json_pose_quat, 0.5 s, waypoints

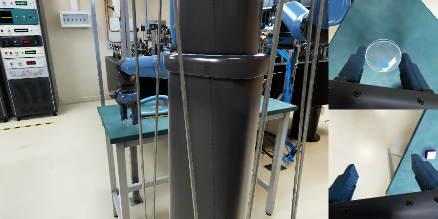R 534 47 982, 0 0 -100, 0 100 0, 94. L 113 504 772, 0 0 -100, 0 100 0, 59. Base. Camera -487 -191 1117, 73 61 -31, 64 -77 -2
{"right": {"position": [0.534, 0.047, 0.982], "rotation": [0.000, 0.000, -1.000, 0.000], "gripper": 0.094}, "left": {"position": [0.113, 0.504, 0.772], "rotation": [0.000, 0.000, -1.000, -0.001], "gripper": 0.059}, "base": [0.000, 0.000, 0.000]}

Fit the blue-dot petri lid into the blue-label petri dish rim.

{"left": {"position": [0.168, 0.484, 0.853], "rotation": [0.000, 0.000, -1.000, 0.000], "gripper": 0.054}}
